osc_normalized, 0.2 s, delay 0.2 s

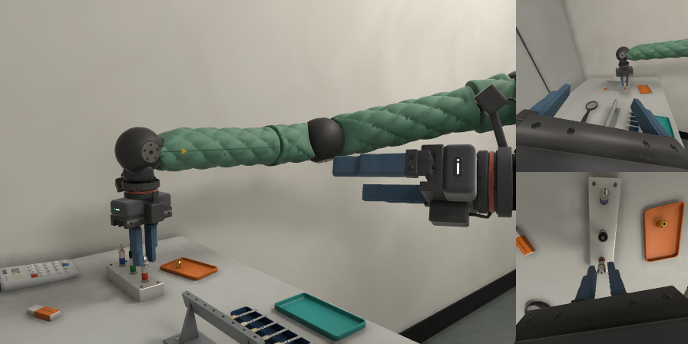R 1008 14 75, 0 0 -100, -63 -78 0, 21. L 688 365 284, 86 -51 -7, -49 -78 -40, 110. Camera 832 870 376, -5 -99 -16, -100 5 0

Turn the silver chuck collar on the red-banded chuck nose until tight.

[-0.003, 0.000, 0.002, -0.002, 0.000, 0.470, 0.61, 0.000, 0.000, 0.000, 0.000, 0.000, 0.000, -1.00]
